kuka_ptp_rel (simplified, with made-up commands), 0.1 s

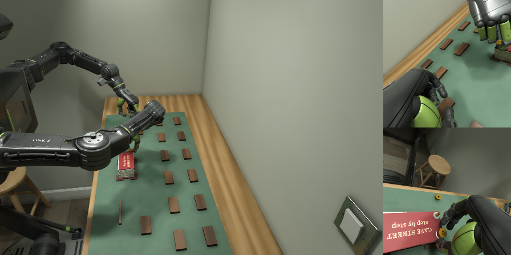R joints 85 6 -88 61 122 -89 -90, 449 45 903, -1 0 -100, -81 58 1, 22, tips 15 28 124, 24 66 125, 6 65 125, -10 40 66, -22 39 59. L joints 96 76 -101 117 89 -46 18, 440 251 923, -9 -18 -98, -89 45 0, 9, tips 18 -30 107, 18 -64 108, 7 -43 74, -10 -40 66, -21 -39 59. Torso joints 379. Base. Camera 482 -882 1587, 19 82 -53, 98 -19 6

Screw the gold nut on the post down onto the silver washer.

R: PTP_REL {A1 0.20, A2 -4.30, A3 -0.46, A4 -5.61, A5 -2.24, A6 -6.74, A7 -10.98}
R: GRIP(22.2)
L: PTP_REL {A1 0.00, A2 -0.03, A3 0.00, A4 0.02, A5 -0.06, A6 -0.01, A7 0.08}
L: GRIP(8.8)
